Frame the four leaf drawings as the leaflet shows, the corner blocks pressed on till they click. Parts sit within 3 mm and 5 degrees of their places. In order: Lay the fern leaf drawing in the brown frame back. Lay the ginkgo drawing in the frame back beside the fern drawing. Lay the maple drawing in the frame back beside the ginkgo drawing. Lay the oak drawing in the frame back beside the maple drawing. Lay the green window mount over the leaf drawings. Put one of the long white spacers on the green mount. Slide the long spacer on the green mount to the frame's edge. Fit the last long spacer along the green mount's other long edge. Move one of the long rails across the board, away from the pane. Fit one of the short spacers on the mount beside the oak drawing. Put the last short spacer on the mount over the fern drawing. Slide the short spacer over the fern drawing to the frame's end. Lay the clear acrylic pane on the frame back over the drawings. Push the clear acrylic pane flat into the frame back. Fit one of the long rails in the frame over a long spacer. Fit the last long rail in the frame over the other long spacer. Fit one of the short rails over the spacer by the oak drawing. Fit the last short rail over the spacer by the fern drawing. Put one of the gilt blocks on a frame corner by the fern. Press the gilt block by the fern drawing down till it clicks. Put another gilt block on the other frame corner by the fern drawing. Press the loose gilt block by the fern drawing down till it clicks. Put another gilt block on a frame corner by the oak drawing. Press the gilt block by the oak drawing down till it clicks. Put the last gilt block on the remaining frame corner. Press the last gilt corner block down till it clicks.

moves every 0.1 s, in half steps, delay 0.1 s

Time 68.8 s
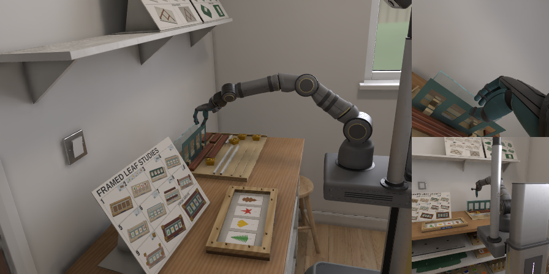C521 R480620616475596514417471549015t513526605i517553606m503553606e591578582

R469526578504472509500
R483540550502484505500
R494540524
hold
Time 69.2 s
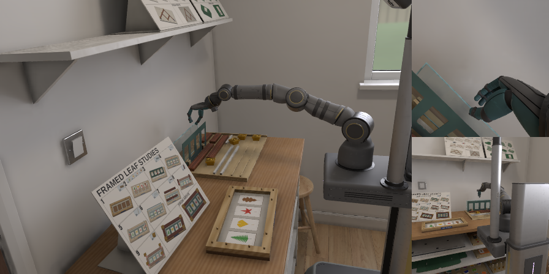C521 R473624630469594512411466532015t513526605i517553606m503553606e586595591

hold
hold
hold
R500500500
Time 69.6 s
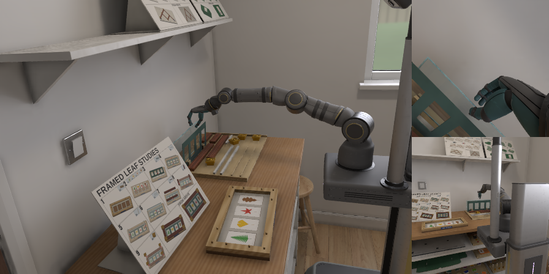C521 R473627631468594511411466531015t513526605i517553606m503553606e586597592

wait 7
R505516498
R508534497
R508546497
R504544500
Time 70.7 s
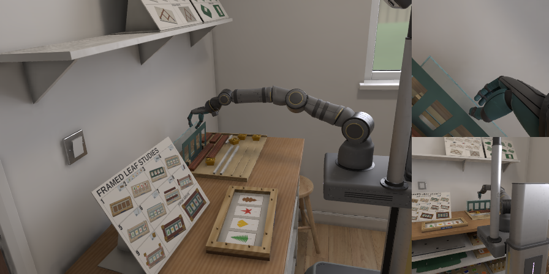C521 R474629630468594511411466531015t513526605i517553606m503553606e587595593

R503536499
R502528501
R502518501
hold
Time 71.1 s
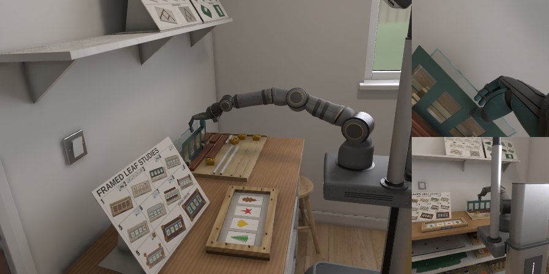C521 R474636630468594511411466531015t513526605i517553606m503553606e587595594

hold
hold
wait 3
Rt500506500i500493500m500494500
hold
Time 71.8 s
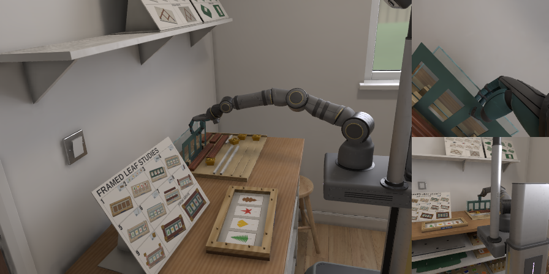C521 R474637630468594511411466531015t513526605i517553606m503553606e587595594

Rt500506499i500492499m500494499
Rt500506499i500493499m500494499
R500490500t500505500i500496500m500494500
R502472501i500499500m500499500
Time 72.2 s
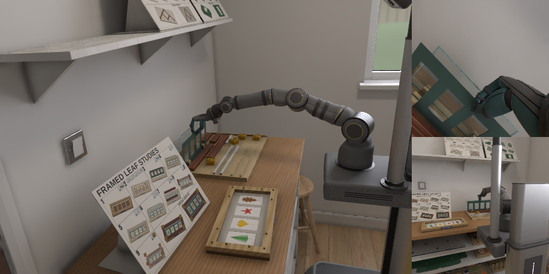C521 R474637630468594511411466531000t513533604i518546606m503546606e587595594

R502456501t500502499i500496498m501498499
R502442501t501508496i500491496m501496497
R508444497499500497500t501513494i499491496m500495497
R517452493496500494500t502515494i499491496m500494498
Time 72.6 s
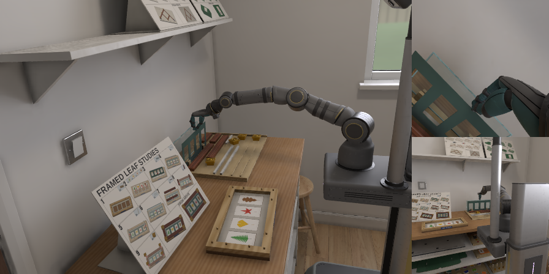C521 R474630630468594511411466531000t512534604i518540605m504543604e587594593

R536464487495500484500t503516494
R557478480491500473500t504516494i499492496m500495498e532456507
R576486474489500465500t504516494i499492496e538448508
R584492471486500461500
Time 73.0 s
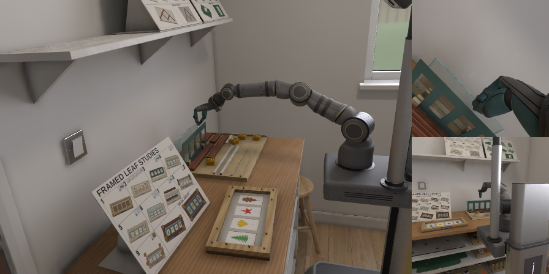C521 R481625628477597508408476532000t510536603i516541605m503541604e590589593

R579494473487500464500t504512496i501491497m501497499
R566496477489500469500t503503499i502498499m501500500
R544498484491500478500t502501499i502498499m501500500
R524498492i501498499
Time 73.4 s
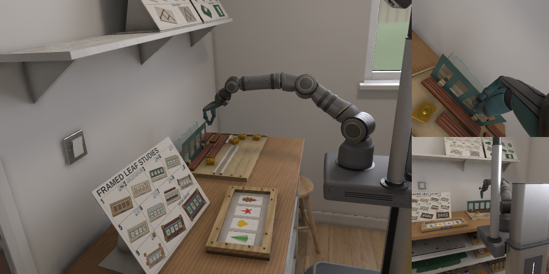C521 R494624623496600502406496534000t511536604i517542605m503542605e596581594

hold
R503500499
hold
Rm500499500
hold
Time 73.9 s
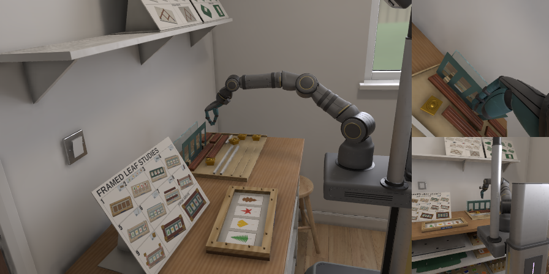C521 R496624622500600500406500534000t511535604i518542605m504542605e596580594

hold
R479496510504500509500t501501500i500499500m500500499
R455492517506500519500t501495500i501506501m500506500
R428488526511500531500t501489501i501514502m500513501
R411488533514500539500t500487500i501513500m500513500
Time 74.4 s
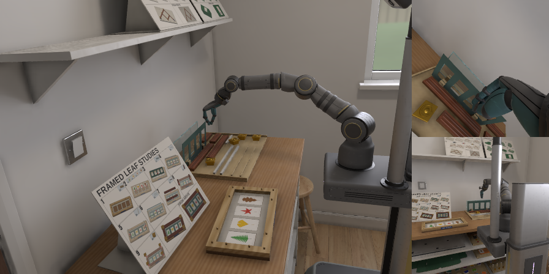C521 R491623624494600502406494533000t512533604i519545606m503545605e595582594

R403492536514500543500t500491500i499510499m500509500
R407504533515500541500i499504499
R434522524511500531500
R464538513t501500501i499500500
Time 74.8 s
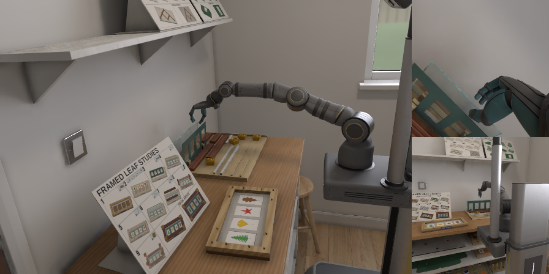C521 R475622629472596509410471532021t512522604i518556605m503556605e587594592

R489532508
hold
R501506503
hold
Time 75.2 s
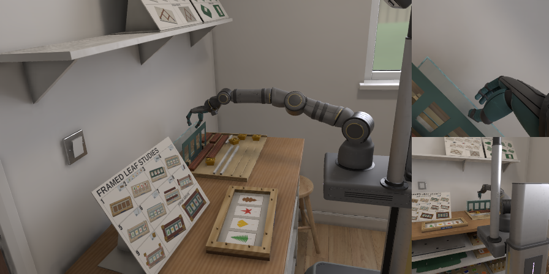C521 R473627631468594511411466531021t513522605i517556605m503556605e585598592

R500500500
hold
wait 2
R500516500
R500532500
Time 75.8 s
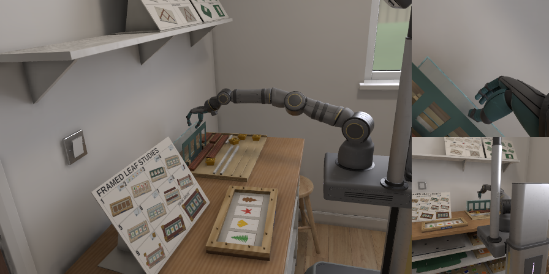C521 R472627631468594512411466531021t513523605i517556605m503556605e585598592

R502544501
R501544503
R501536503
R502528501
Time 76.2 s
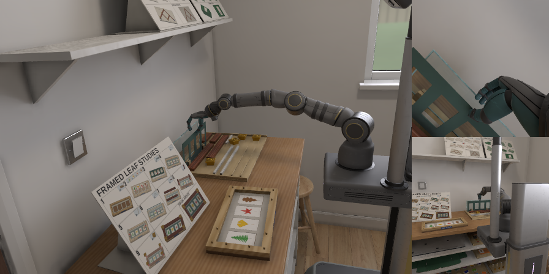C521 R472634631468594512411466531021t513523605i517556605m503556605e585598593

R502518501
hold
R500502500
hold
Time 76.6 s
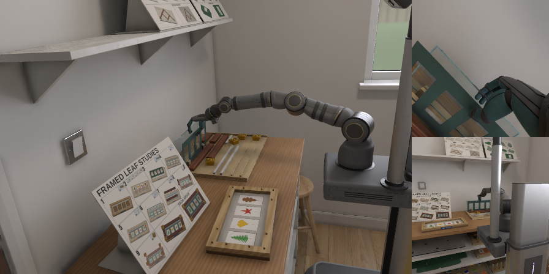C521 R472637631468594512411466531021t513523605i517556605m503556605e586599594

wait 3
Rt500506500i500494500m500495500
hold
Rt500506500i500494500m500495500
Rt500506500i500494500m500495500
